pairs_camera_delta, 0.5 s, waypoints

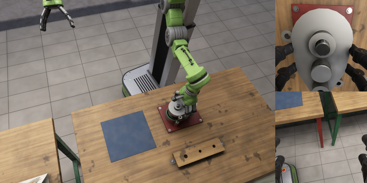R -408 -333 1025, 13 97 21, -98 15 -10, 126, tips 18 -74 147, 18 74 147, -18 74 147, -18 -74 147. L 229 74 1014, -5 51 86, -33 -82 47, 80, tips 19 49 147, 18 -48 147, -18 -46 147, -18 47 147. Base. Camera 1019, 5 -51 -86

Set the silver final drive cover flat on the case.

R: position x=+0 y=+0 z=+0 rotation rx=-0.1 ry=+0.0 rz=+0.0 | L: position x=-1 y=+6 z=+11 rotation rx=-0.1 ry=+0.0 rz=+0.0 grip=-15 thumb thumb_x=+0 thumb_y=-33 thumb_z=-5 index index_x=+0 index_y=+50 index_z=-14 middle middle_x=+0 middle_y=+47 middle_z=-13 ring ring_x=+0 ring_y=-50 ring_z=-14 | base forward=+0 left=+0 turn_left=+0.0
